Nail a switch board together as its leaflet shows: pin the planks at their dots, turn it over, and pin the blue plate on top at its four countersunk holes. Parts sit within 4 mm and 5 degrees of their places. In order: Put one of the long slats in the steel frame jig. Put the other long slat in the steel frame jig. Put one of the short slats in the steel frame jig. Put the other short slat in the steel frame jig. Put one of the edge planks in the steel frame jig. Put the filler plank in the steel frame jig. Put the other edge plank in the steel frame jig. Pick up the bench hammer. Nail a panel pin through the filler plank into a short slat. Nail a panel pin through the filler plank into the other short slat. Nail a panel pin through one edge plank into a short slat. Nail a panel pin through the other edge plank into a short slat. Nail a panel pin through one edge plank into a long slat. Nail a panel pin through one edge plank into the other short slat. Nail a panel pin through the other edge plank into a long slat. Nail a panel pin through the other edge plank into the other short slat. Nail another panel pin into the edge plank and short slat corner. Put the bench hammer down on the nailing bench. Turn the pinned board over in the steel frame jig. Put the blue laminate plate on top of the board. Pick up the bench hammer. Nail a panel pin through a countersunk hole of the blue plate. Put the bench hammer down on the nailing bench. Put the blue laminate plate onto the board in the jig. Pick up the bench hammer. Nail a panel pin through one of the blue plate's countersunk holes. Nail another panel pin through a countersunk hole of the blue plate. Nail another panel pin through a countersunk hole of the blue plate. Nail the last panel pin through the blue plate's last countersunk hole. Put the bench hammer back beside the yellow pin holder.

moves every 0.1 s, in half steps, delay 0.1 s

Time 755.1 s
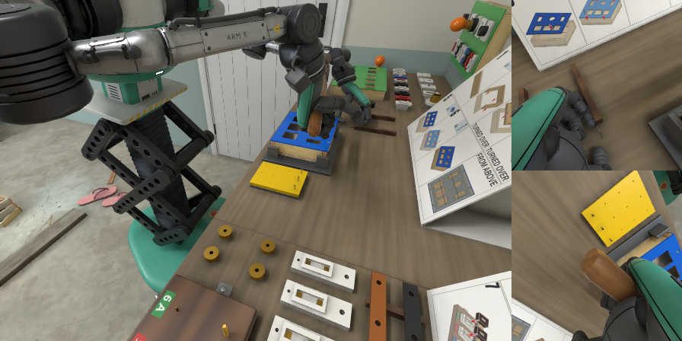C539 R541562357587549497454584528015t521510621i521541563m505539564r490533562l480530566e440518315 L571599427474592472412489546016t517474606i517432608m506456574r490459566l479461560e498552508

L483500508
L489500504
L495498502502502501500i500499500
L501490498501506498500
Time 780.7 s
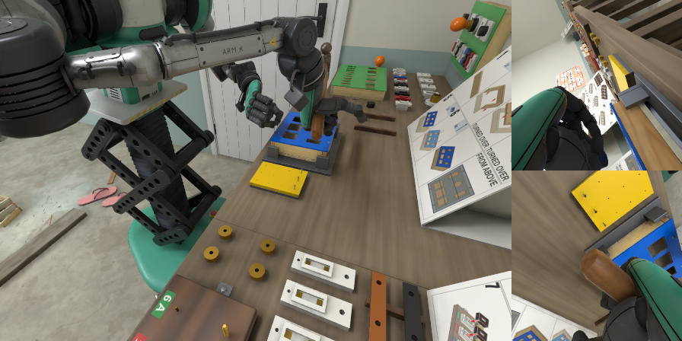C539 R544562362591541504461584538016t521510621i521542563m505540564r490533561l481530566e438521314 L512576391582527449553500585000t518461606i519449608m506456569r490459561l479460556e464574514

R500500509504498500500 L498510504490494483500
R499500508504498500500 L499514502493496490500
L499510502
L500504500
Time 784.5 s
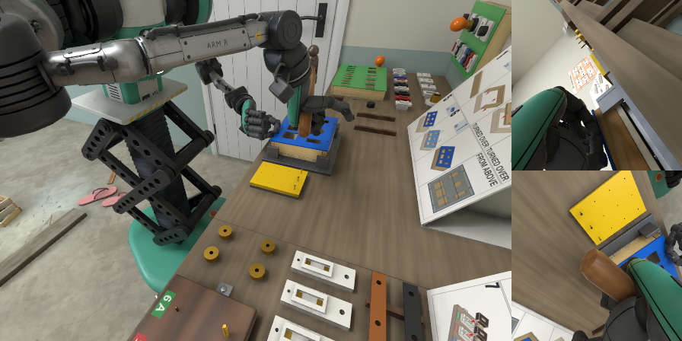C539 R535561359590544502458585531016t521510621i521542563m505540564r490533561l481530566e434520312 L511582392587499451549493587000t517461606i519449608m506456569r490459561l479460556e449577514

R398474458482504512500
R419480467484504511500
R454488480
R481510489
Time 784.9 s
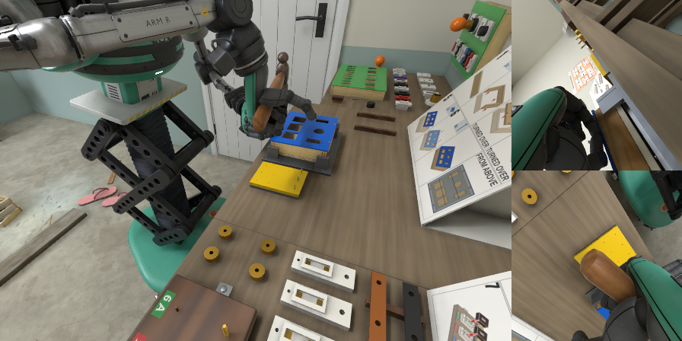C539 R515557351587548492454587519016t521510621i521542563m505540564r490533561l481530566e420516306 L511582392587499451549493587000t517460606i519449608m506456569r490459561l479460556e449577514

R488598482e483526499
R483660473e475542498
R491550490i500500501m500501500r501504499
R509384519t499501500i500501501m500501501
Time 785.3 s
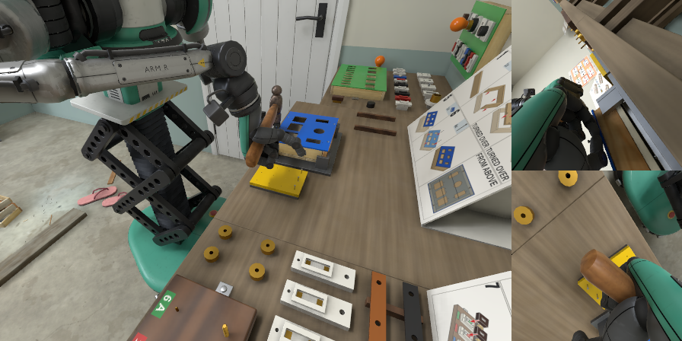C539 R513577347586549491453586519016t521510621i521542563m505540564r490533561l481530566e416520305 L511582392587499451549493587000t517460606i519449608m506456569r490459561l479460556e449577514

R512360527i500501501r501505500
R511444520r501504499
R548510521515498500500m501501498r500503497
R594520539527496494500i500500499m501501497r499501494
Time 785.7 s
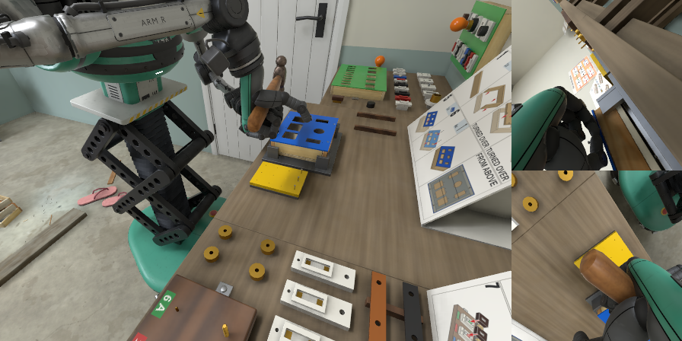C539 R516558351587549492453586519016t520510621i521542564m505540565r492537564l481531566e419515306 L511582392587498451549493587000t517460606i519449608m506456569r490459561l479460556e449577514

R615520550534494493500t501501500i500500498m501501496r498500492
R613518551532494492500
R589514541527494492500i500499499m499500499r499502495
R563510530520496494500i500499500m498500500r499502495e542512525
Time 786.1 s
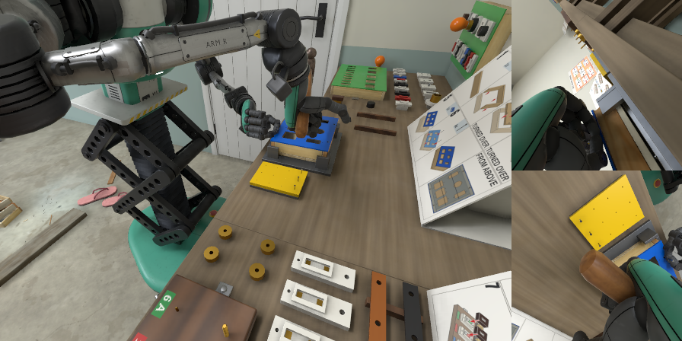C539 R538563361589545503456584533016t520510621i521542563m506540564r490535562l481530566e434520312 L511582392587499451549493587000t517460606i519449608m506456569r490459561l479460556e449577514

R532502516e520502513
Rm498501499r499502494e507500505
R499496502507498499500m499502499r499501493
Ri500501500m501502498
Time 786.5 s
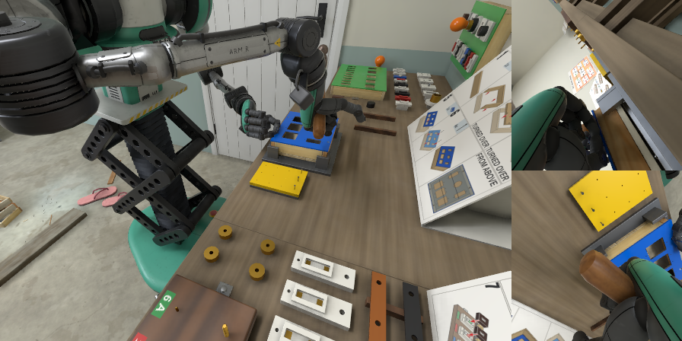C539 R544563364590543506458583536016t520510621i521541564m504540565r490535562l481530566e440521315 L511582392587499451549493587000t517460606i519449608m506456569r490459561l479460556e449577514

hold
hold
L499500502
Ri500500499m501499499r500503497 L499496502500500500500
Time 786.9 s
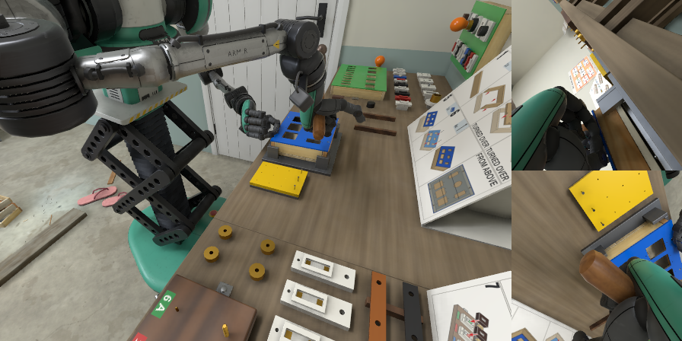C539 R544564364590542507458583536016t520510621i521542564m505541565r490535561l481530566e439521315 L511582392587499451549493587000t517460606i519449608m506456569r490459561l479460556e449577514

L500494500498500510500
Ri500499498m501499498 L502494501495500522500
Rm500500497r500502495 L502494501494500528500
Rr500502494 L500496500496500529500
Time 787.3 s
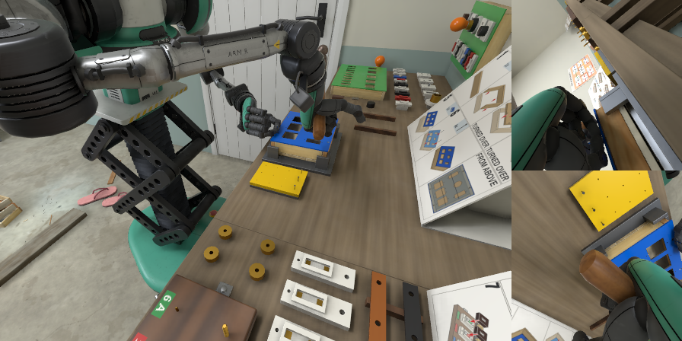C539 R544564364590542507458583536016t520510621i521542563m506540564r491536562l481530566e439521315 L512581392587506451549499587000t518460606i519449607m506456569r490459561l479460556e450577514

Rm499502497r499501493 L500500500498500519500
L500504500
L499506502
Ri500501500m500501500r499503497 L497508501
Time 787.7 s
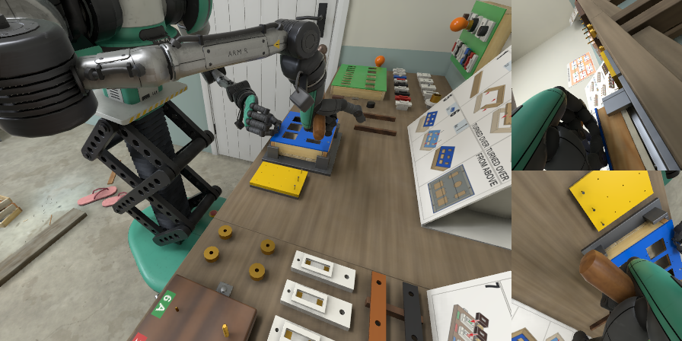C539 R544564364590542507458583536016t520510621i521541563m505540564r490535561l481530566e439521315 L512582392586515451549506587000t518460606i519449607m506456569r490459561l479460556e452576514

Ri500501501m500501501
Rt500501500
Ri500501501r500502495
Rm501501498r500501493
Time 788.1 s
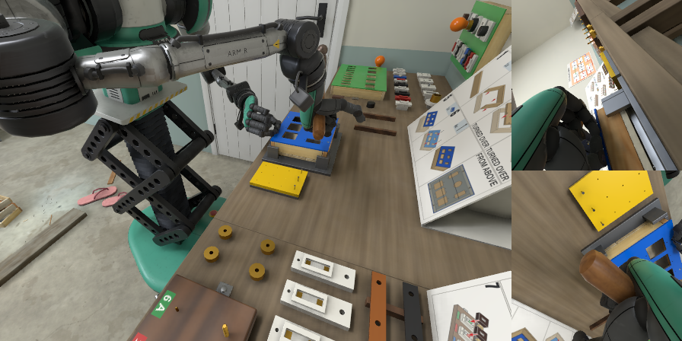C539 R544564364590542507458583536016t520510621i521542564m505540565r490536562l481531566e439521315 L512582392586515451549506587000t517460606i519449608m506456569r490459561l479460556e452576514

Ri500500499m501501497r500501492
R480492491501504503500m501501496r499501492 L500506500500500500500
R445482476491508505500
R410474461483512508500i500499499m499500500r499503497
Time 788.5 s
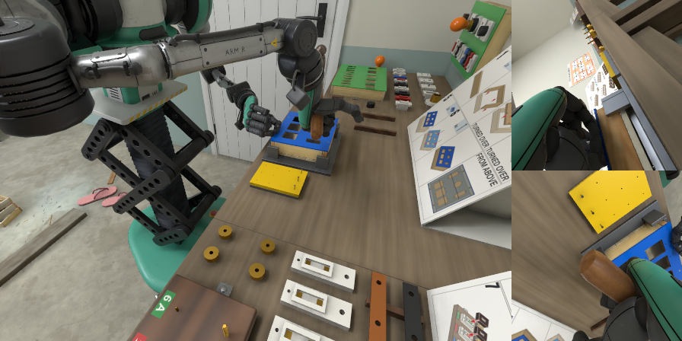C539 R542563363590543505458584535016t520510621i521543564m506540564r491535561l481530566e439521315 L512582392586515451549506587000t517460606i519449607m506456569r490459561l479460556e452576514

R388468451476514509500m498500500
R391470450476514509500i500498499
R406474457482512507500m498501499
R437482470489510506500t501501500m499501498r499502495
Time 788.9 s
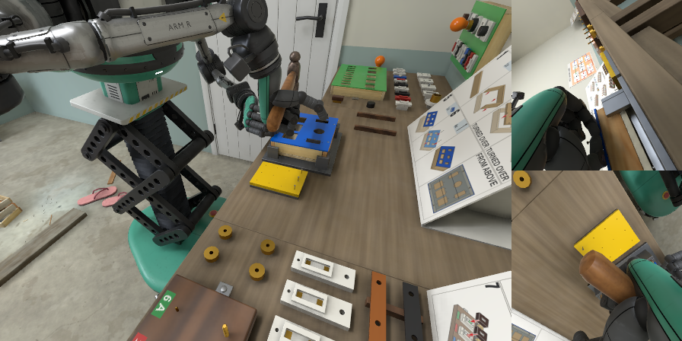C539 R521558353588546489457587523015t520510621i521541564m505540565r490536562l481531566e426516308 L512582392586515451549506587000t517460606i519449607m506456569r490459561l479460556e452576514

R470490485i500501499m500502498r499501494
R489550486
R485648474e473548497
R485622480t500501500i500501500m501500499r500503497e479534497
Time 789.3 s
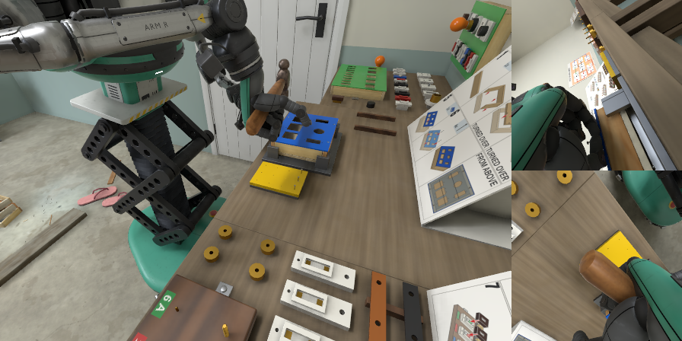C539 R515563349587547483456588520016t521510621i521541563m504541564r490535561l481530566e420516306 L512582392586515451549506587000t517460606i519449607m506456569r490459561l479460556e452576514

R499458506m502500499e505482502
R513354525t499501500m503499499r500503496e522450505 L499506502
R510398522i500501500m503500498r500502494
R525484518513498501500r500501493
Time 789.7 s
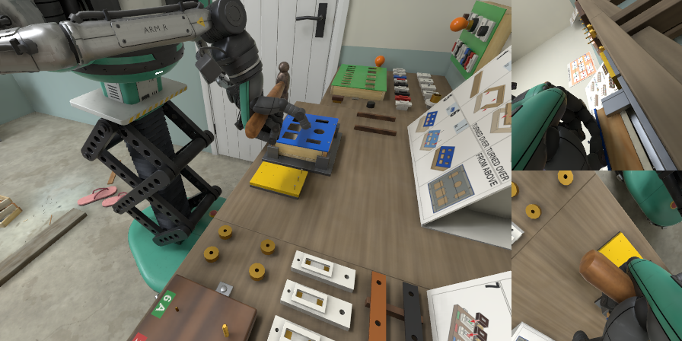C539 R514558350587547483456588520016t520510621i521542564m507540564r491536562l481530566e419515306 L512582392586515451549506587000t517460606i519449608m506456569r490459561l479460556e452576514

R568516525523496497500m500501498r499501492
R600518541530494491500t501501500m497501498
R608520547533494490500
R593514543530496491500i500499500m499500500r500503498
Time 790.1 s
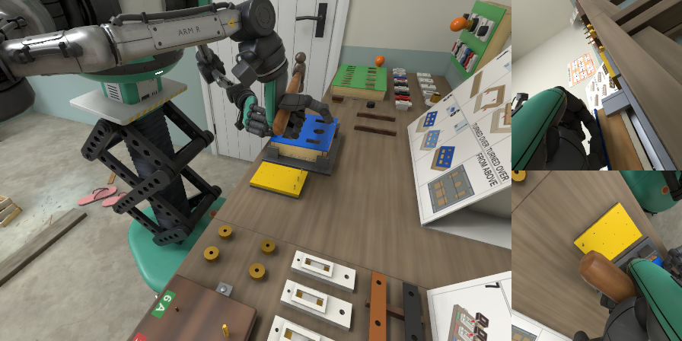C539 R529561356589546491458586529016t520510621i521543564m506540564r490535561l481530566e428517309 L512582392586515451549506587000t517460606i519449607m506456569r490459561l479460556e452576514

R569510532525496493500i500498499m499501500
R541504520517496496500
R518502510i500498498m500502499r499502496
Ri500499498r499502495
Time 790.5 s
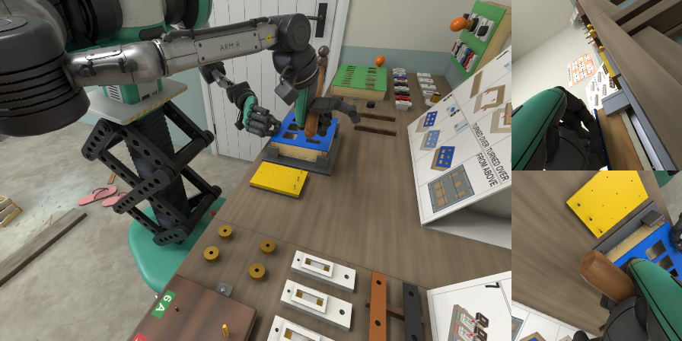C539 R542563361590543498460584538015t520510621i521541564m505540565r491536562l481531566e438521314 L512582392586515451549506587000t517460606i519449607m506456569r490459561l479460556e452576514

Ri500501499m501502498r498501494
Ri500503500r498501493
hold
R500496500506500501500 Lt501500500i500499500m500500501r500500501l500500501
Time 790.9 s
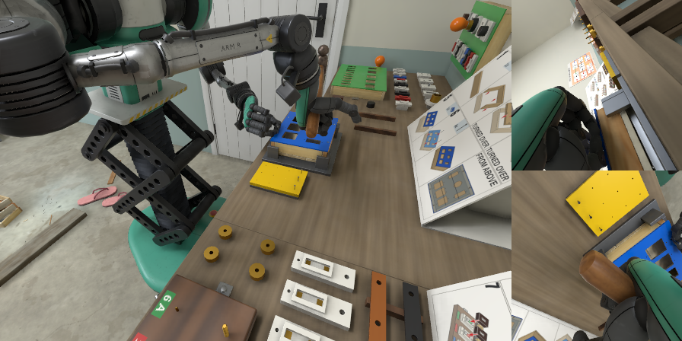C539 R542563362590543499461584538016t520510621i521542563m506541564r490535561l481530566e438521314 L512582392586515451549506587000t517460606i519449607m506456569r490459561l479460556e452576514

Lt500505500i499494500m500500502r500500502l500500502
Lt501507501i499490500m500501504r500501503
Lt501508501i499490501r500501503l500500502
Li499492501m500500502r500500502
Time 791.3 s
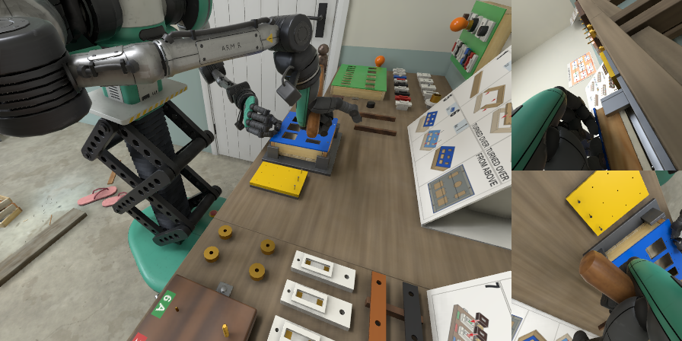C539 R542563362590543499461584538017t520510621i521543564m506541564r490535561l481530566e438521314 L512582392586515451549506587000t516464606i518442607m506457572r490460564l478460558e452576514

Lt502505501i499495501m500499501r500500502
R499498502 Lt502504501i499497500m500499501
Ll501501501
Lt502499500i500502499r500500499l501501500
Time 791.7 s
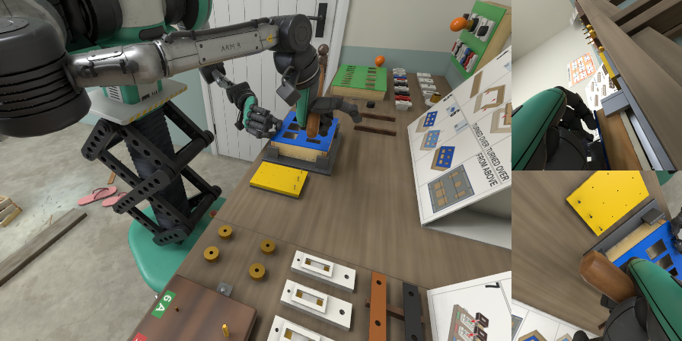C539 R542563362590543499461584538017t520510621i521543564m506541564r490535561l481530566e438521314 L512582392586515451549506587007t516468606i517436608m506456574r490460566l478460559e452576514

Lt502498499i501503499m500500498r500500498l501500499
Lm500500497r500500497l500500498e505498502
Lm500500497l500500498e516494507
Lm500500497r500499498l500500498e526490511
Lr500499498e530488511
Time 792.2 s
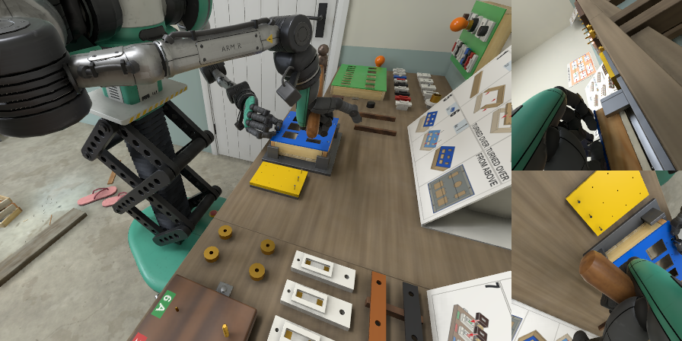C539 R542563362590543499461584538017t520510621i521543564m506541564r490535561l481530566e438521314 L512582392586515451549506587006t516468606i518437607m506456571r490460564l479461557e453576515

Ll500499499e530486511
Le532486512
Le533484510
Le535482509
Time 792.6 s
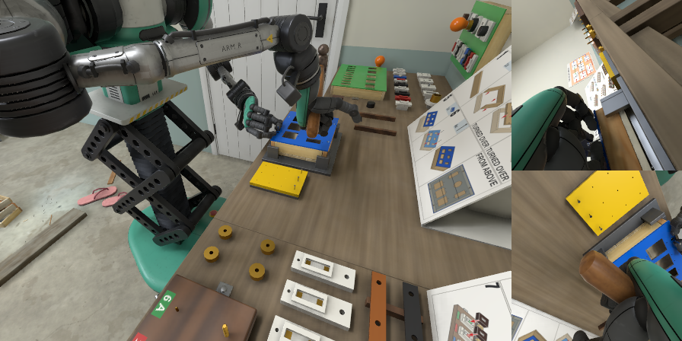C539 R542563362590543499461584538017t520510621i521543564m506541564r490535561l481530566e438521314 L512582392586515451549506587006t516467606i518437607m506456569r490459562l479460556e459573517

L500502500e532482507
L499496502e517490505
L490492507499498497500e497496507
L471486516499494497500t501499500i500501500e474500515
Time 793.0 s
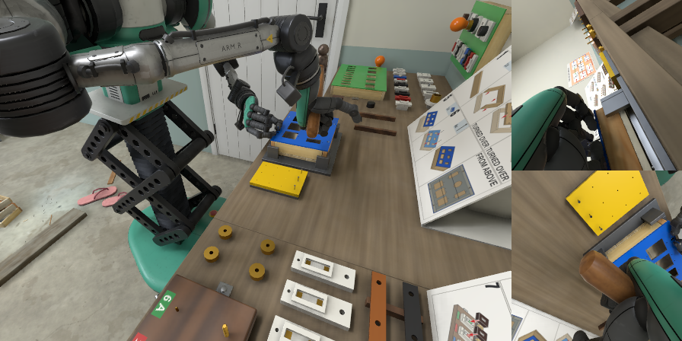C539 R542563362590543499461584538017t520510621i521543564m506541564r490535561l481530566e438521314 L512582392586515451549506587005t516467606i518438607m506456569r490459562l479460556e465570519

L456480520501488498500t500501501m500500505r500501503l500502503e453506512
L460476515501476498500t500501501e440522493
L473472506503466497500e431538468
L482472501503460497500r500500502l500500501e426544450
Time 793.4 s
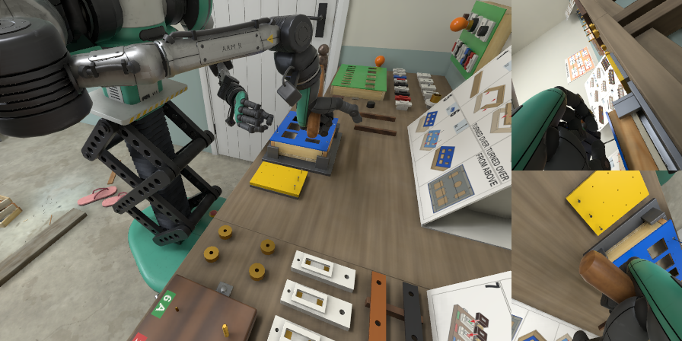C539 R542563362590543499461584538017t520510621i521543564m506541564r490535561l481530566e438521314 L506579396590514459541505591005t517467606i518439607m506457573r491460564l479462558e458572520

L484474502503458497500e423542440
L483474504503458497500e424538434
L484474502503460497500e427530431
L485476500503464499500e436522433
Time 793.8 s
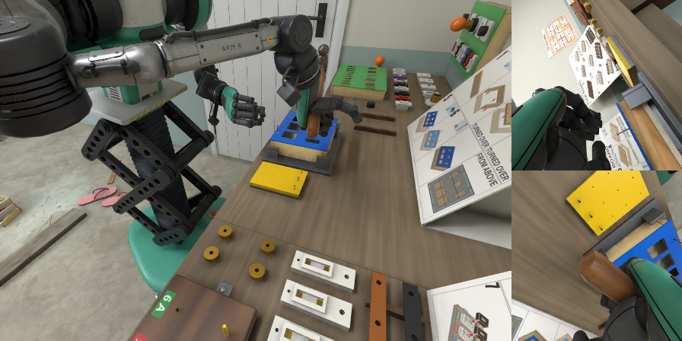C539 R542563362590543499461584538017t520510621i521543564m506541564r490535561l481530566e438521314 L503574397598513486514502599005t517468606i518439607m506456574r491460566l478462559e443580509

L487480501503468499500e448514440
L490484502503476499500e462510453
L493488501501484498500
L497494501501492498500
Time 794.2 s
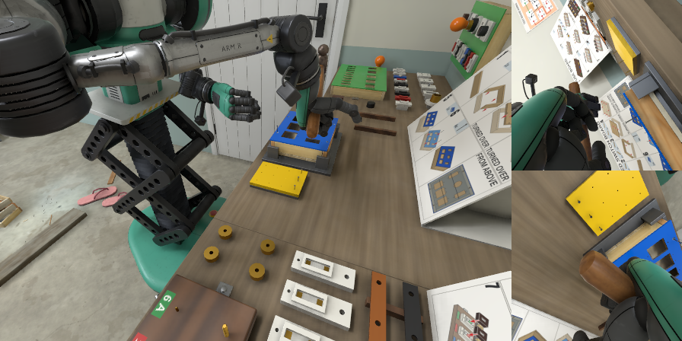C539 R542563362590543499461584538017t520510621i521543564m506541564r490535561l481530566e438521314 L501569398599513508492500600005t517468606i518439607m506456574r491460566l478462559e432583497

hold
hold
R460486487504502500500
R421476470503504499500
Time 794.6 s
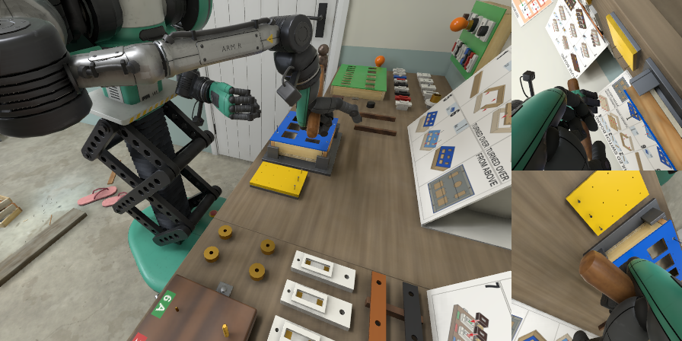C539 R542563362590543499461584538017t520510621i521543564m506541564r490535561l481530566e438521314 L500569399599512512488500599005t517468606i518439607m506456574r491460566l478462559e431584495

R391466459501506498500i500498500m499499499r501503497e401478452
R383464458500506500500i500497500m499498499
R394466462502506501500i500497500m499497499r502503497
R415472469502504501500m500498498r501503496
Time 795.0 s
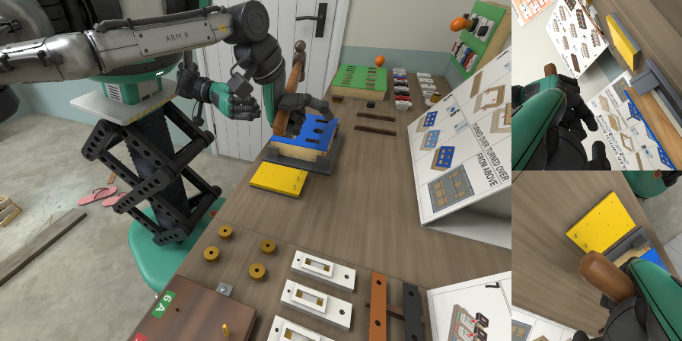C539 R523557354591541494463586537016t520510621i521541564m505540565r491536562l481530566e421518306 L500569398599512512488500599005t517468606i518439607m506456574r491460566l478462559e431584495

R453484484i500500499r500502495 L500500500
R482514490498502504500t500501500i500502499m501502498r499501494
R498620480467502516500
R498718464436502527500e583560525
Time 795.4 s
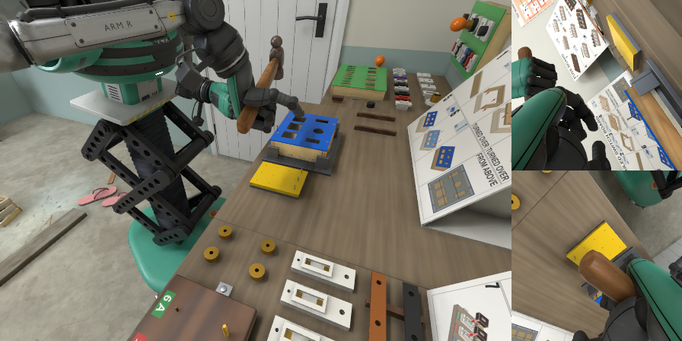C539 R512555350591541491464587535014t520510621i521540563m505538564r491536562l481530566e410516304 L500569398599512512488500599005t517468606i518439607m506456574r491460566l478462559e431584495

R497606486470500513500i500501500m500501501r499503497e540528513
R500382520539500486500m500502501e458462491
R496374520539500486500i500501499m499502500r498503497
R495564491482500507500m499502500r498502495
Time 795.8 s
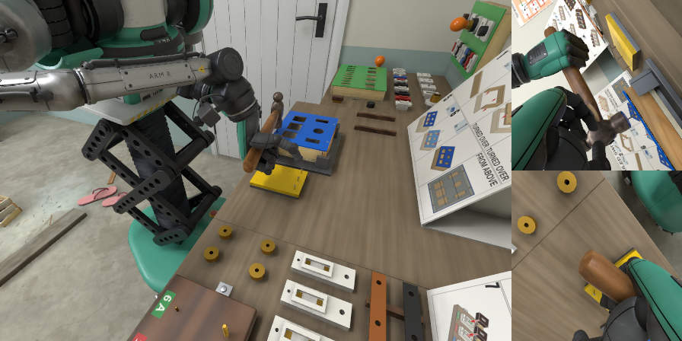C539 R512571347587546484458588522016t520510620i521542564m506540565r491536562l481531566e414520305 L501569398599512512488500599005t517468606i518439607m506456574r491460566l478462559e431584495

R495646481462498518500m499502499r498501494
R505476504512500497500t500501500i500500498m500500498r499501493
R506346522548502484500i500500497m501499496r500501492
R498474504506502496500i500499499m501498498r502502496e498486499
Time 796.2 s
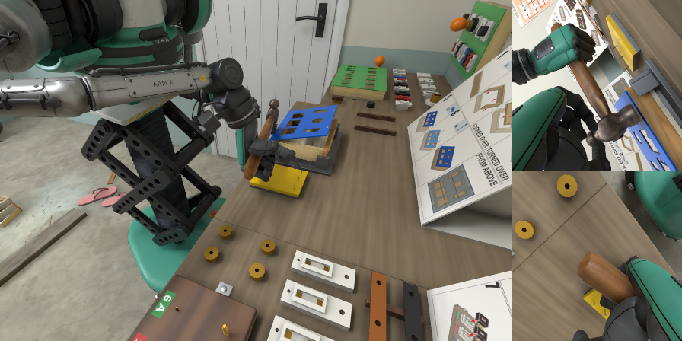C539 R512576346587547483456588517017t520510620i521542564m505542565r489536562l481531566e416522305 L501569398599512512488500599005t517468606i518439607m506456574r491460566l478462559e431584495

R491646481458500517500m502497499r502503496
R499560493486500507500r503503496
R506360522546502485500t500502499i500500501
R500402511529502489500i500501500m499501500r500502494l501500499
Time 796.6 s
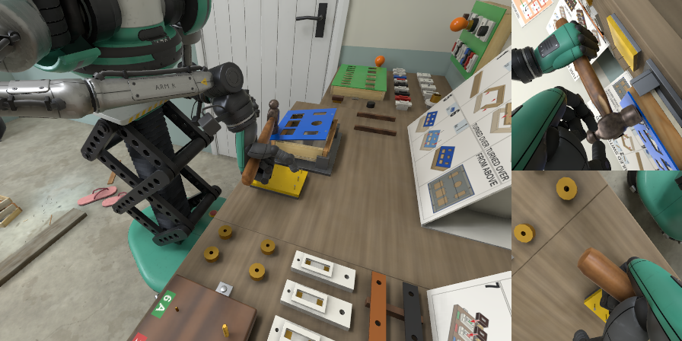C539 R512580346586547481455588514013t520511621i521541564m507538564r492537562l481530565e418523306 L500569398599512512488500599005t517468606i518439607m506456574r491460566l478462559e431584495

R493606486469498511500m498504500r497501493e547528516
R496624485468498514500m499502500r497502497e545530513
R505428513527500494500i500501498m499503500r496502496e473478492
R503356519544502484500t500501500i500501497m500501499
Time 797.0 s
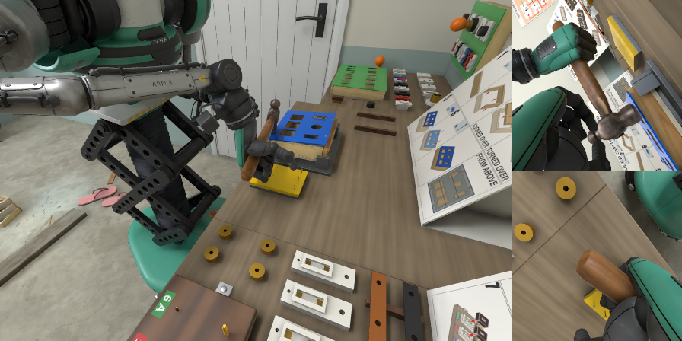C539 R511581346586547480455588513014t520512620i521542565m505541565r491536561l481530565e419523306 L500569399599512512488500599005t517468606i518439607m506456574r491460566l478462559e431584495

R496520498495500502500t501501500i500500497m500501498r497501493l501499497
R492650479458498517500m500500498r499501493
R502520501499500502500t501502499m500499497r501501492
R507346523549502482500i501500498m501498497r503501492l502500499e447452488
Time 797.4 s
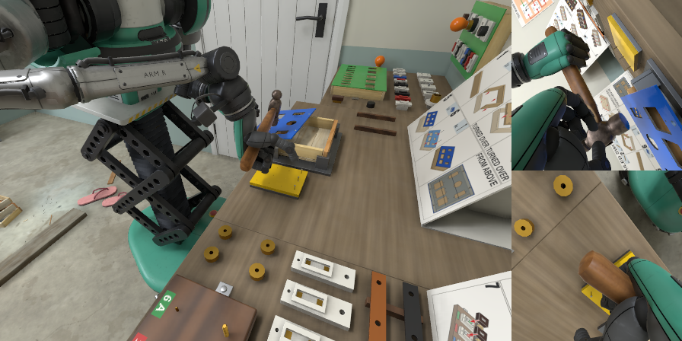C539 R511580346586547480455588513014t520513619i520542563m505541564r489536561l480530565e418523306 L499568399599512512488500599005t517468606i518439607m506456574r491460566l478462559e431584495

R503432508521502492500i500500501m500499500r501502497e482476496
R491634481462500516500i500501502m500500501r501503497e556534518
R494600489477500512500t499501500i499501502m500501502
R505386519538500488500t499504499m500501501
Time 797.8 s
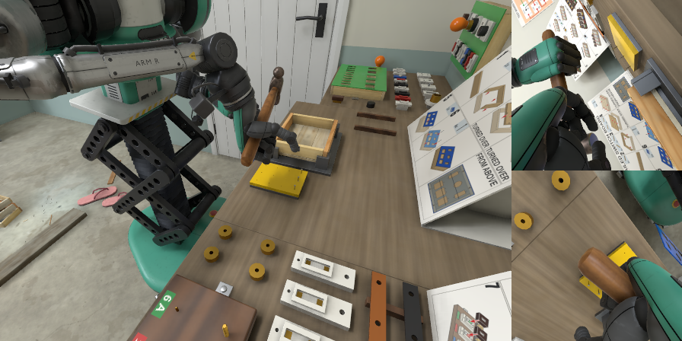C539 R511577346587546481456588517011t521514619i521542564m505540564r491536562l481530564e417521306 L499568399599511512488500599005t517468606i518439607m506456574r491460566l478462559e431583495

R508300527562502477500t499504499i500501500m500501500r499501493
R493410516533500490500i500500499m500501499r498500492
R524510515507498499500t499501500i500499498m500501498
R580524531507496499500t501500500m500499498r499502496
